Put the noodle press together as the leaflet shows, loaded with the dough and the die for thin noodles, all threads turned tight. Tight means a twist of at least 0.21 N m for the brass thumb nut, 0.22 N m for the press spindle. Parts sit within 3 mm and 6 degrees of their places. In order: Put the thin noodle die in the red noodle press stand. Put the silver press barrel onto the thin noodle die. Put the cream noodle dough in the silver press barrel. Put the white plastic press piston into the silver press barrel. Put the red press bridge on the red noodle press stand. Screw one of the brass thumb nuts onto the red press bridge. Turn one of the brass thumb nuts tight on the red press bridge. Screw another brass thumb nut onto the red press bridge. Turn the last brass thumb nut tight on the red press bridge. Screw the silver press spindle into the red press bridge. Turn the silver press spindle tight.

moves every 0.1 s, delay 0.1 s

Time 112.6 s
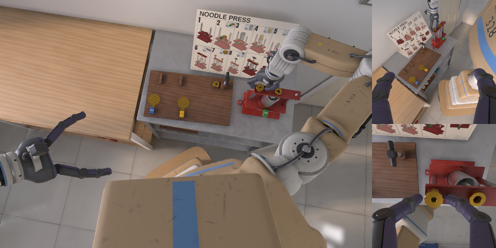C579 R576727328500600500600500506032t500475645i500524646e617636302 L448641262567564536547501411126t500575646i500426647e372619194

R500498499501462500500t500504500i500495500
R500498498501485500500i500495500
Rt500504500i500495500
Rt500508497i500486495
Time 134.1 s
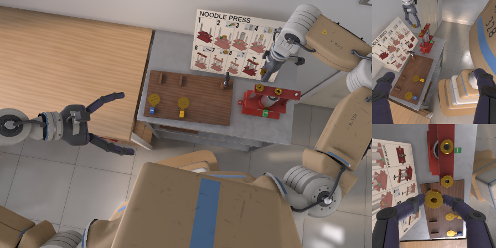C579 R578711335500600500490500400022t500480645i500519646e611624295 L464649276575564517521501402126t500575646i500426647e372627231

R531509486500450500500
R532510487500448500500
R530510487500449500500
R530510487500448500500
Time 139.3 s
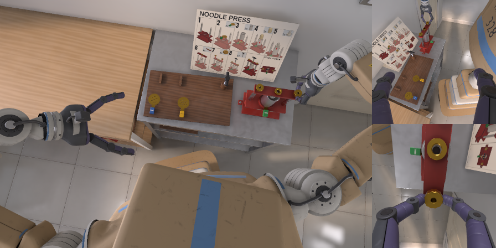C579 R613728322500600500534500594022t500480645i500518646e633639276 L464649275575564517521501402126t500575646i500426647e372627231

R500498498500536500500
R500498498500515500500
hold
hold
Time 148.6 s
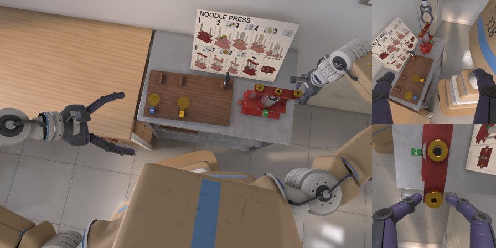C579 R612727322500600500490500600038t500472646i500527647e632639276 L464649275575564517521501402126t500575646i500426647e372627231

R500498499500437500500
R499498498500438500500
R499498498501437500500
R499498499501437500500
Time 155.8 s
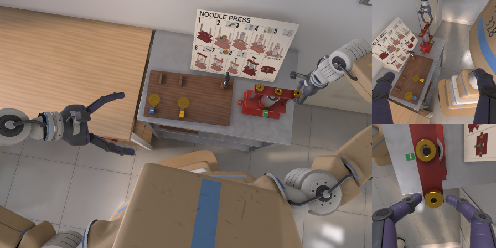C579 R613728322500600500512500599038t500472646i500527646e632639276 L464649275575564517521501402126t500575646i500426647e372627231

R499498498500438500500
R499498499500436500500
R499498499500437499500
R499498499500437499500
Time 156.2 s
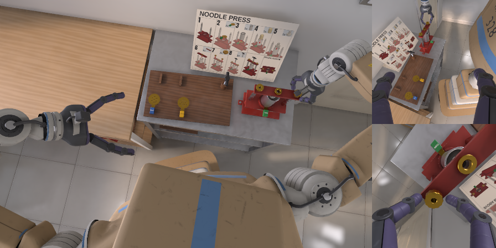C579 R613728322500600500431500572038t500472646i500527646e632638276 L464649275575564517521501402126t500575646i500426647e372627231

R499498499500436500500
R500499498500437500500
R500499498500438500500e499496502
R499498498500438500500
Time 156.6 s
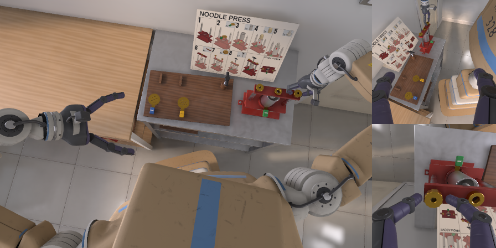C579 R613728322500600500400500490038t500472646i500527646e632638276 L464649275575564517521501402126t500575646i500426647e372627231

R499497499501437500500
R499498499501437499500
R499499499500438499500
R499499498500437499500e497496503
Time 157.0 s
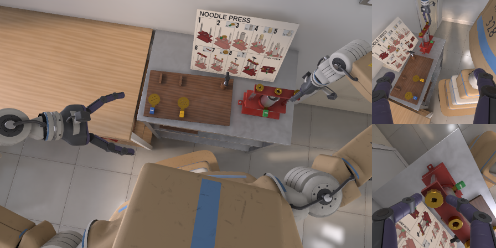C579 R613728322500600500444500417038t500472646i500527646e632637277 L464649275575564517521501402126t500575646i500426647e372627231

R499498498500437500500
R499497499500437500500
R500498499500438500500
R500499499500438500500
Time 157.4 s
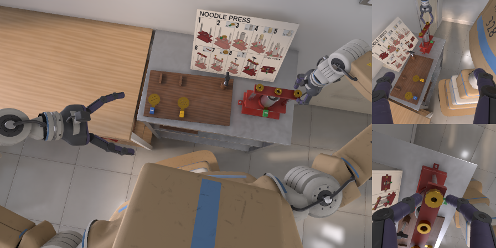C579 R612727322500600500530500405038t500472646i500527646e632636277 L464649275575564517521501402126t500575646i500426647e372627231

R500498498501437500500e498495501
R499498498501438500500t500505500i500496500
R499498499500438500500
R499499499500451500500t500505500i500496500
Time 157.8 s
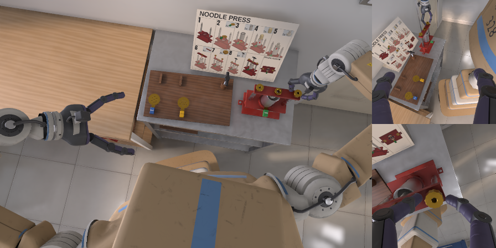C579 R613728322500600500593500464034t500475646i500525646e632635277 L464649275575564517521501402126t500575646i500426647e372627231

R499498499500474500500t500504500i500496500
Rt500504500i500496500
Rt500501500i500499500
Rt500510496i500485495
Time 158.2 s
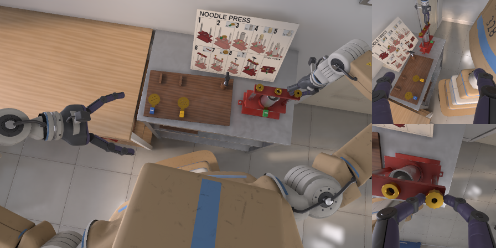C579 R613728322500600500600500497027t500479646i500522647e632635277 L464649275575564517521501402126t500575646i500426647e372627231

Rt500520491i500470486
R500498498500513500500t500527487i500462479
R500498498500537500500i500463480
R499498499500555500500
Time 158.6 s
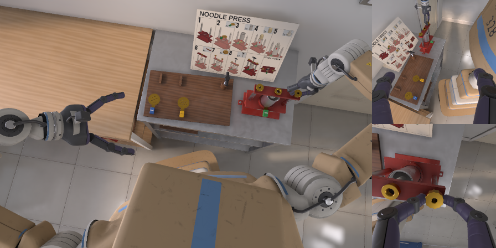C579 R613728322500600500599500484023t500481645i500520645e632635277 L464649275575564517521501402126t500575646i500426647e372627231

R499498498500562500500t500526487
R499498498500562500500e498500501
R499498498500562500500
R499497498500563499500
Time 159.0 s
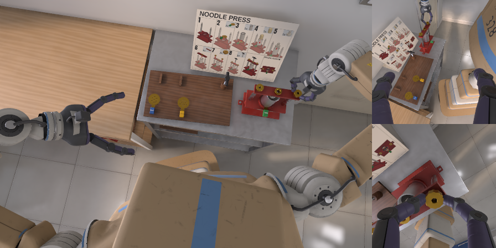C579 R613728322499600500552500415022t500481645i500520645e632636277 L464649275575564517521501402126t500575646i500426647e372628231

R499497498500564500500
R499498498500563500500
R499498498500562500500
R499497498500562500500e497499502
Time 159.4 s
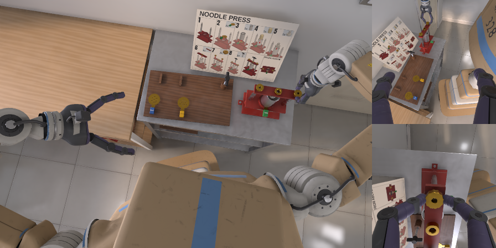C579 R613728322500600500466500406022t500481645i500520645e632637277 L464649275575564517521501402126t500575646i500426647e372628231

R499497498500564500500
R498498498500563500500
R498498498500562500500
R499497499500564500500
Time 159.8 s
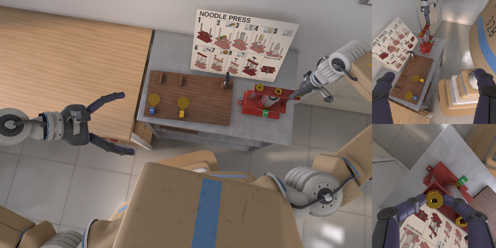C579 R613728322500600500406500467022t500481645i500520645e632638277 L464649275575564517521501402126t500575646i500426647e372627231

R499497499500563500500
R498498499500563500500e498500502
R499498499501563501500
R499497499501563501500
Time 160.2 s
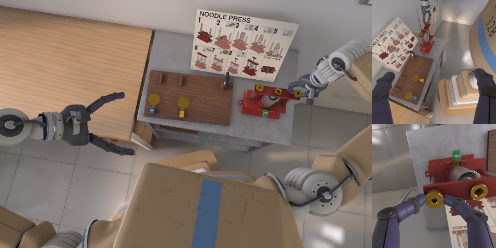C579 R613728322500600500416500554022t500481645i500520645e632638276 L464649275575564517521501402126t500575646i500426647e372627231

R499498499500562500500
R499498499500562500500
R499497499500563500500e499500502
R499498499500563500500
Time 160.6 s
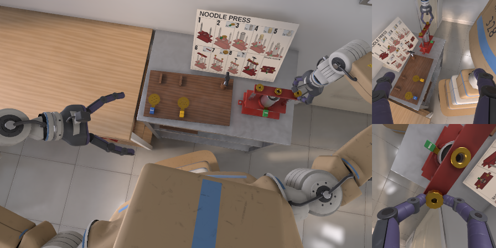C579 R613728322500600500489500599022t500481645i500520645e632639276 L464649275575564517521501402126t500575646i500426647e372627231

R499498499500562500500
R499497499501548500500
R500498499501525500500
hold
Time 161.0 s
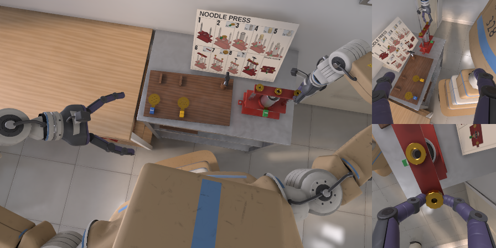C579 R613728322500600500560500580022t500481645i500520645e632640276 L464649275575564517521501402126t500575646i500426647e372627231

R500497499500501500500
hold
hold
Rt500514495i500480493
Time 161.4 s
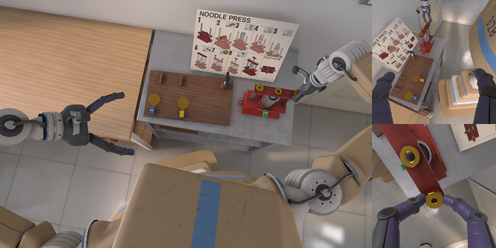C579 R613728322500600500562500578022t500481645i500520645e632640276 L464649275575564517521501402126t500575646i500426647e372627231

Rt500501500i500499500
Rt500498500i500502500
Rt500496500i500504500
hold
hold
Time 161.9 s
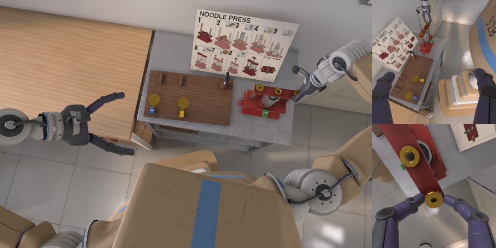C579 R613728322500600500562500578030t500477646i500523646e632640276 L464649275575564517521501402126t500575646i500426647e372627231

Rt500498500i500502500
Rt500498500i500502500
Rt500498500
Rt500498500i500502500
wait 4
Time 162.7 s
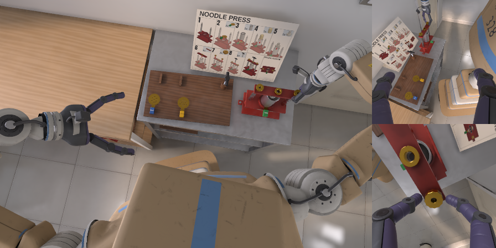C579 R613728322500600500562500578038t500473646i500527646e632640276 L464649275575564517521501402126t500575646i500426647e372627231

R499499498500487500500
R499499498500464500500
R499498499500447500500e499496503
R499498499500442500500
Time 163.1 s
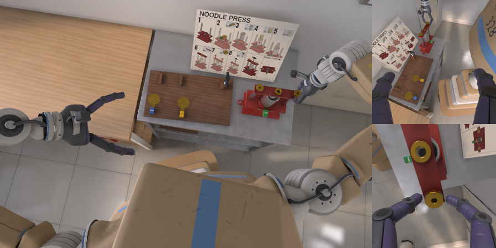C579 R613728322500600500524500597038t500473646i500527646e632639276 L464649275575564517521501402126t500575646i500426647e372627231

R499498499500440500500
R499498498500439500500
R499498499500439500500
R499498499501439500500
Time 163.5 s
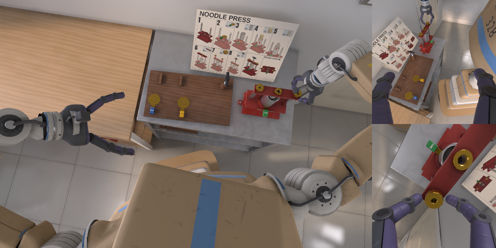C579 R613728322500600500442500581038t500473646i500527646e632639276 L464649275575564517521501402126t500575646i500426647e372627231

R499498499501440500500e498496502 Le500501501
R500498498500439499500
R500498499500440499500
R499499498500440500500
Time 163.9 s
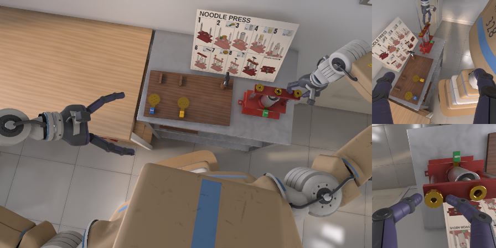C579 R613728322500600500400500509038t500473646i500527646e632638277 L464649275575564517521501402126t500575646i500426647e372628231

R499499498500440500500
R499498498500439500500
R499498499500439499500e498496504
R499498499501440500500
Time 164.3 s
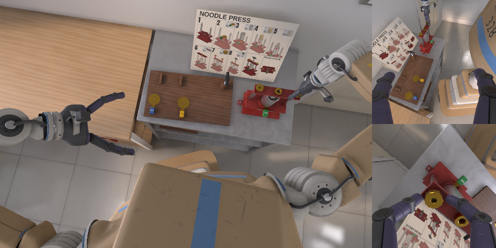C579 R613728322500600500428500430038t500473646i500527646e632638277 L464649275575564517521501402126t500575646i500426647e372627231

R499498499501439500500
R500498498500439500500
R500498498500439499500e497496503
R499498499500440500500
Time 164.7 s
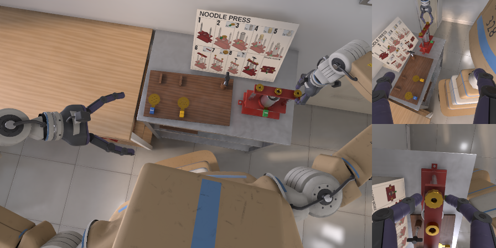C579 R613728322500600500506500400038t500473646i500527646e632637277 L464649275575564517521501402126t500575646i500426647e372627231

R499498499501439500500
R499498499501440500500
R500498498500439500500
R499498499500439499500e498495503
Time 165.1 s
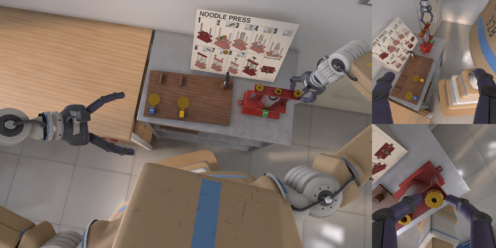C579 R613728322500600500580500440038t500473646i500527646e632636277 L464649275575564517521501402126t500575646i500426647e372627231

R499499499500440500500t500504500i500496500
R499498499500440500500
R500498498500453500500t500504500i500496500
R500498498501474500500t500504500i500496500
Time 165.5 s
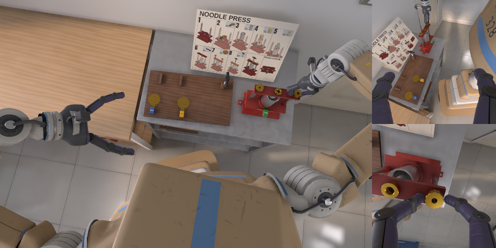C579 R613728322500600500599500516030t500477646i500524646e632635277 L464649275575564517521501402126t500575646i500426647e372628231

Rt500504500i500496500
Rt500504500i500496500
Rt500501500i500499500
Rt500510497i500485495
R499499499500514500500t500520491i500471486
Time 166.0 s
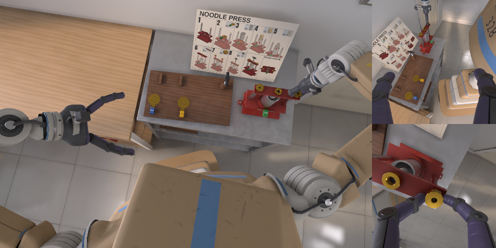C579 R613728322500600500598500522025t500479646i500521646e632635277 L464649275575564517521501402126t500575646i500426647e372628231

R499499499500537500500t500527487i500462479
R499498499500555500500i500463480e497499503
R499498499500562500500i500462480
R499498499500562500500t500526487
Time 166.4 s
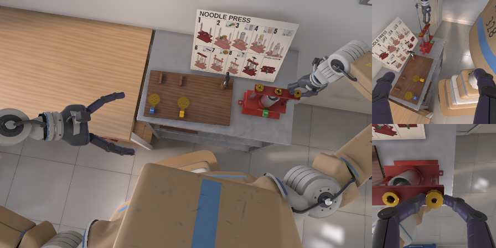C579 R613728322500600500590500457022t500481645i500520646e632635277 L464649275575564517521501402126t500575646i500426647e372628231

R499498498500563500500
R499498498500564500500
R499498498500564500500
R499498498500563500500e500500501
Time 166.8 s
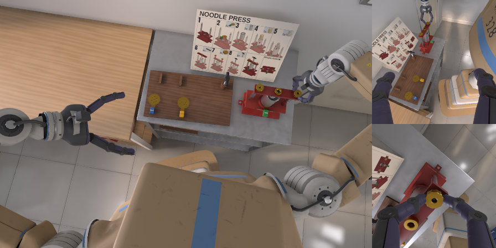C579 R613728322500600500524500403022t500481645i500520646e632637277 L464649276575564517521501402126t500575646i500426647e372628231

R499498498500563500500
R499498498500564500500
R499498498500563500500
R499498498500562500500
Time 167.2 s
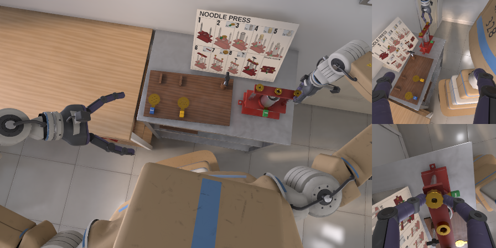C579 R613728322500600500438500422022t500481645i500519646e632637277 L464649275575564517521501402126t500575646i500426647e372628231

R499498498500561500500e499500502
R499498498500562500500
R499498499500562500500
R499498499500564500500
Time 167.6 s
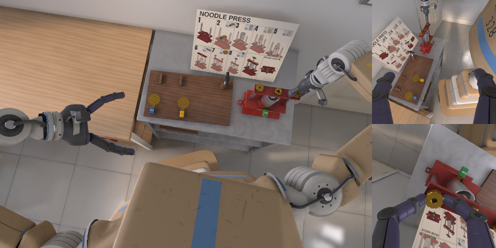C579 R613728322500600500400500498022t500481645i500519646e632638277 L464649275575564517521501402126t500575646i500426647e372628231

R499498499500563500500
R499498499500563500500e499499502
R499498499501563500500
R499498499501562500500
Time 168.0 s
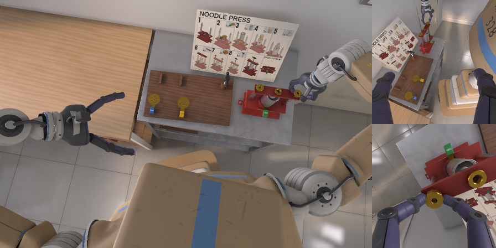C579 R613728322500600500435500576022t500481645i500519646e632638277 L464649275575564517521501402126t500575646i500426647e372628231

R499498499500563500500
R499498499500550501500
R499498499500525500500
hold
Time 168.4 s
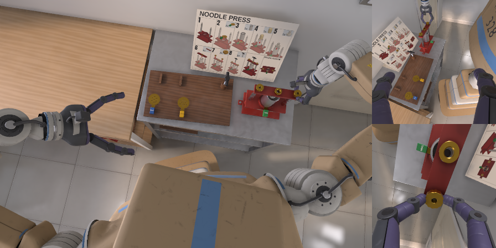C579 R613728322500600500496500600022t500481645i500519646e632639276 L464649275575564517521501402126t500575646i500426647e372628231

hold
hold
R499498499501513500500
R499498499501523500500
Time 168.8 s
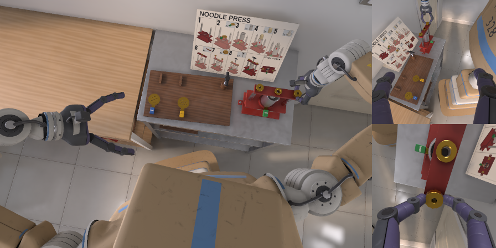C579 R613728322500600500502500600022t500481645i500519646e632640276 L464649275575564517521501402126t500575646i500426647e372628231

R499498499500518500500
hold
R499498499500502500500
hold
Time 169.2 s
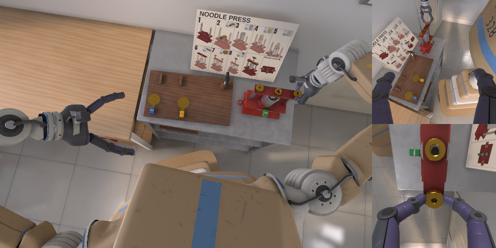C579 R613728322500600500517500598022t500481645i500520646e632640276 L464649275575564517521501402126t500575646i500426647e372628231

R499498499500503500500
R499498499500513500500
R499498499500522500500
R499498499500518500500
hold
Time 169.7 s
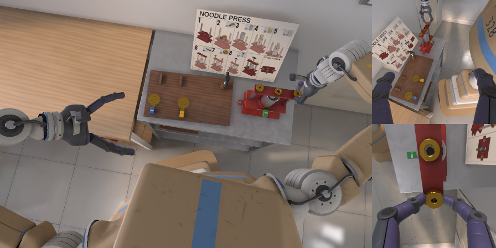C579 R612728322500600500535500594022t500480645i500519646e632640277 L464649275575564517521501402126t500575646i500426647e372628231

hold
hold
Rt500520491i500471486
Rt500507498i500489497
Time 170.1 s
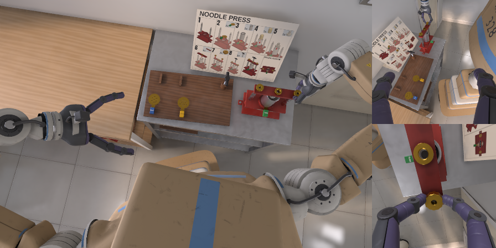C579 R612728322500600500538500593022t500480645i500519646e632640277 L464649275575564517521501402126t500575646i500426647e372628231

Rt500499500i500501500
Rt500497500i500503500
Rt500496500i500504500
Rt500494500i500505500
Ri500505500
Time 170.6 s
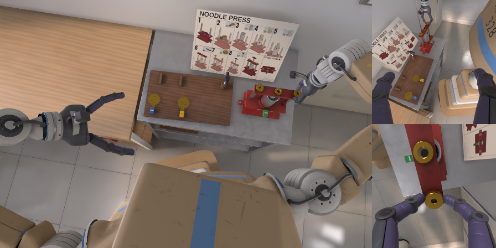C579 R613728322500600500538500592031t500476646i500523646e632640276 L464649275575564517521501402126t500575646i500426647e372628231

Rt500498500i500503500
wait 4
R500498498
hold
hold
hold
